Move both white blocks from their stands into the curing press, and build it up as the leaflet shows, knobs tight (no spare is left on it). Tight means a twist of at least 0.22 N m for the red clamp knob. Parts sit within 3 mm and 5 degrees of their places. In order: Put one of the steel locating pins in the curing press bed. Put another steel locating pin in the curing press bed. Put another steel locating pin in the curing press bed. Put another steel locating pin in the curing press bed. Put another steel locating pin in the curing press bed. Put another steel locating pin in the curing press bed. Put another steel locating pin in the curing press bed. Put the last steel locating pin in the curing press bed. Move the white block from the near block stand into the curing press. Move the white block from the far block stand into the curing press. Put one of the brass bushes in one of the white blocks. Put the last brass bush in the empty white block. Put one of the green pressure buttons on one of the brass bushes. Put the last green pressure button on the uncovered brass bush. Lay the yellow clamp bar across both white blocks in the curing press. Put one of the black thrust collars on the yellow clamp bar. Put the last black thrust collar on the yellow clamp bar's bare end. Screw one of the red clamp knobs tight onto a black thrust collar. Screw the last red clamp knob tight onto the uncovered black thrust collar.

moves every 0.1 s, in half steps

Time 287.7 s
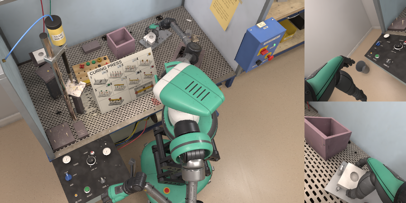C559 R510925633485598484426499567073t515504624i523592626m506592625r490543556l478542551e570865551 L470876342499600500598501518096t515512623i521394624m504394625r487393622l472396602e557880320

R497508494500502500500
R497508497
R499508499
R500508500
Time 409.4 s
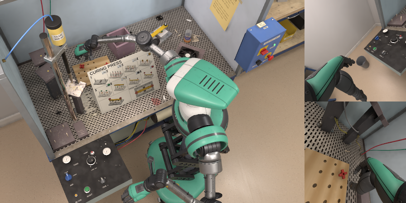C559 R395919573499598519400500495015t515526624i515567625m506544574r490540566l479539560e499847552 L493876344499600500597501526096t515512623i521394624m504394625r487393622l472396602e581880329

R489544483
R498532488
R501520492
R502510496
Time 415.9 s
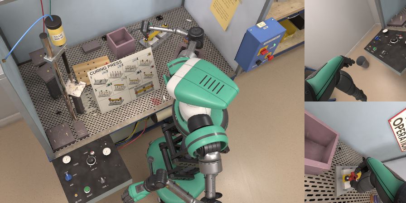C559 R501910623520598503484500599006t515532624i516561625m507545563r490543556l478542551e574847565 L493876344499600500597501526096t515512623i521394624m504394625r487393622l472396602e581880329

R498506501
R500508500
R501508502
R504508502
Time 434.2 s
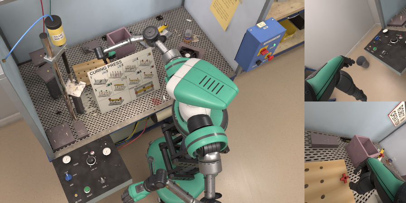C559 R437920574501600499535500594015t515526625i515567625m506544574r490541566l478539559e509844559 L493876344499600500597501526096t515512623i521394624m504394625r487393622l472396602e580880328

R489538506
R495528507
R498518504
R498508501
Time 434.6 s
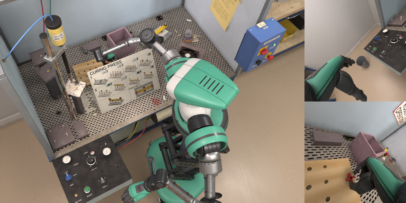C559 R436927575500600499534500594015t515526625i515567625m506544574r490541566l478539559e505845557 L493876344499600500597501526096t515512623i521394624m504394625r487393622l472396602e580880328

hold
hold
R500508503500498500500
R501516504500496500500
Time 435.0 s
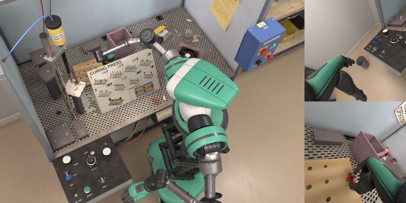C559 R436928575500600499534500594015t515526625i515567625m506544574r490541566l478539559e505845557 L493876344499600500597501526096t515512623i521394624m504394625r487393622l472396602e580880328

R501520504
R500518500
R500514500
R500508500
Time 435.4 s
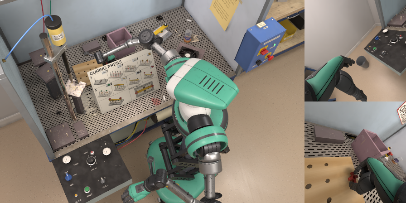C559 R436931575500600499533500594015t515526625i515567625m506544574r490541566l478539559e504846556 L493876344499600500597501526096t515512623i521394624m504394625r487393622l472396602e580880328

hold
R500500500
Rt500504500i500498500
Rt500506500i500496501
Rt500506500
Rt500505500i500495500
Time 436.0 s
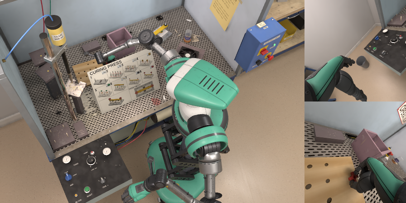C559 R436932575500600499533500594010t515530625i515565626m507544574r490541566l478539559e504846556 L493876344499600500597501526096t515512623i521394624m504394625r487393622l472396602e580880328

Ri501492500
Rt500506498i501492498
Rt501513495i502486495m500500497r500500497l501500498
Rt502519493i503483493
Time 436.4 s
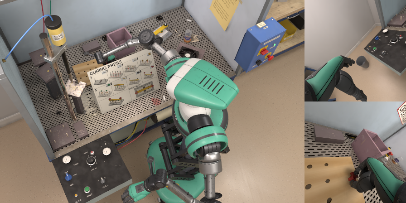C559 R436932575500600499533500594006t515531625i515561626m507544573r490541565l479539559e504846556 L493876344499600500597501526096t515512623i521394624m504394625r487393622l472396602e580880328

Rm500500497r500500497l501501497
R500498500i503483494m500500497r500500497
R500494500m500500497l500500498
R500490500m500500497r500500497l500500498
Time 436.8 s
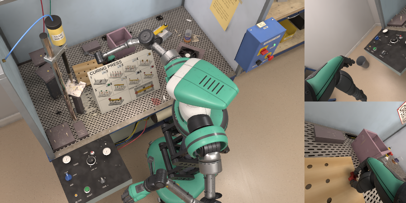C559 R436931575500600499533500594005t515532624i516561626m507544569r490540561l479540555e504846556 L493876344499600500597501526096t515512623i521394624m504394625r487393622l472396602e580880328

R502484499
R506468498m500500497r500501497l500501498
R512448495
R522424498m500500497r500501498l500501498
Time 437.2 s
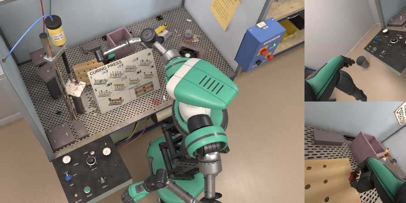C559 R437925575500600500533500594005t515533624i516561626m507544566r490541558l478541553e507845559 L493876344499600500597501526096t515512623i521394624m504394625r487393622l472396602e580880328

R534408506500498500500
R549406519500496500500m500501498r500501498l500501498
R561412533500496500500
R571424545499496498500
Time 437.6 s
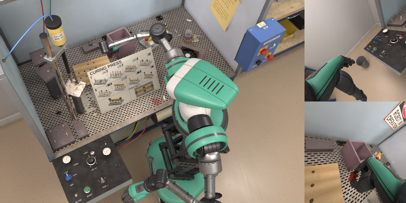C559 R445907578499600500531500595006t515533624i516561626m507545563r490542556l478542551e521842566 L493876344499600500597501526096t515512623i521394624m504394625r487393622l472396602e580880328

R578436555499496498500e596506525
R586450564499494498500e600512521
R587460568500494500500e600516514
R588470573500494500500e598510505
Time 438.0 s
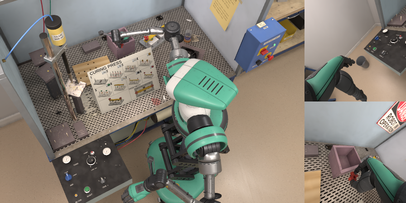C559 R462896590499600499527501596006t515533624i516561626m507545563r490542556l478542551e541844570 L493876344499600500597501526096t515512623i521394624m504394625r487393622l472396602e580880328

R588482575502494499500e592508499
R589490577502492499500e590508493
R586492577500492500500e586506489
R586496577500494500500e578504485
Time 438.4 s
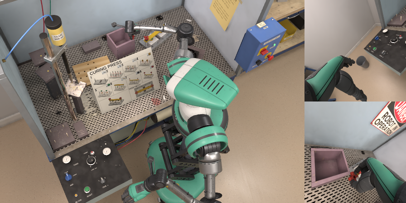C559 R480893606500600499522501598006t515533624i516561626m507545563r490542556l478542551e560845569 L493876344499600500597501526096t515512623i521394624m504394625r487393622l472396602e580880329

R586500579502494499500e567500484
R587506581502494499500t503517495r499501500e564502481
R584510581500494500500e554504481
R584514581500494500500e549506481
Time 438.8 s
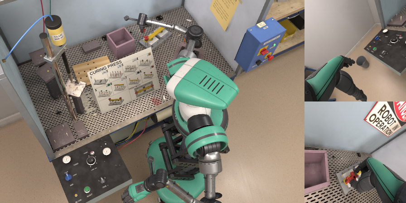C559 R497894622500600499518501598006t516532624i516561626m507545563r490543556l478542551e573846565 L493876344499600500597501526096t515512623i521394624m504394625r487393622l472396602e580880329

R583516579500494500500e542506481
R583518579501494502500e537504482
R583522579501494502500e525510487
R582526580501494502500
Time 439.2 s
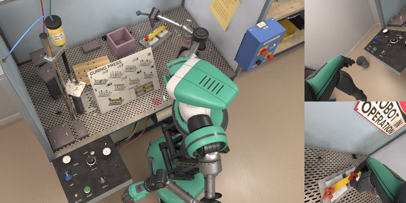C559 R514898638500600499513501599006t516532624i516561626m507545563r490543556l478542551e579847562 L493876344499600500597501526096t515512623i521394624m504394625r487393622l472396602e580880328

R579530577502492499500
R574532574502494499500
R566532565501494502500
R550530552501496502500
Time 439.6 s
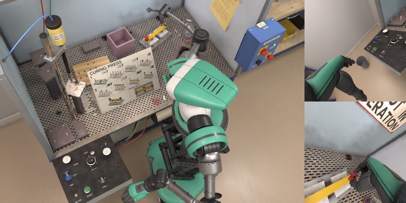C559 R529904653500600499508501600006t516533624i516561626m507545563r490543556l478542551e580849562 L493876344499600500597501526096t515512623i521394624m504394625r487393622l472396602e580880328

R537526539
R523522525502498499500
R516518516
R506512508
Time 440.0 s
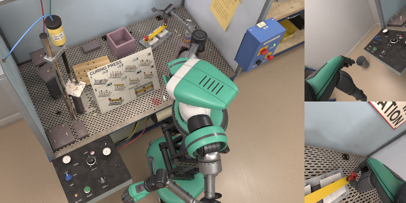C559 R535909660500600499507501600006t516533624i516561626m507545563r490543556l478542551e578851562 L493876344499600500597501526096t515512623i521394624m504394625r487393622l472396602e580880328

hold
hold
hold
R499502498
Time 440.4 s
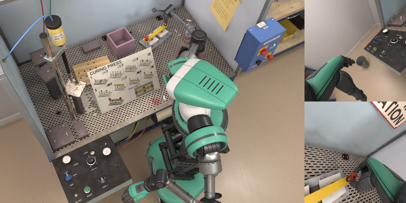C559 R535910660500600500507500600006t516533624i516561626m507545563r490543556l478542551e577851562 L493876344499600500597501526096t515512623i521394624m504394625r487393622l472396602e580880328

R499506498
R500508500
R501506502
R501506502
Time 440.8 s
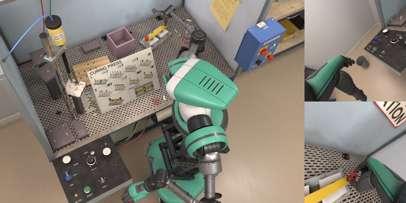C559 R535911660500600500507500600006t516533624i516561626m507545563r490543556l478542551e577852562 L493876344499600500597501526096t515512623i521394624m504394625r487393622l472396602e580880328

R500506500
hold
R500500500
hold
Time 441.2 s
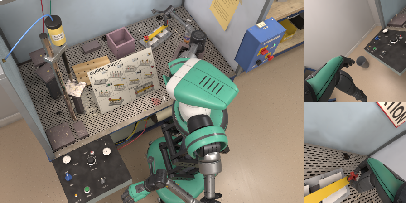C559 R535912660500600500507500600006t516533624i516561626m507545563r490543556l478542551e577852562 L493876344499600500597501526096t515512623i521394624m504394625r487393622l472396602e580880328

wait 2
R500500500
R500504500
R500506500
R500506500
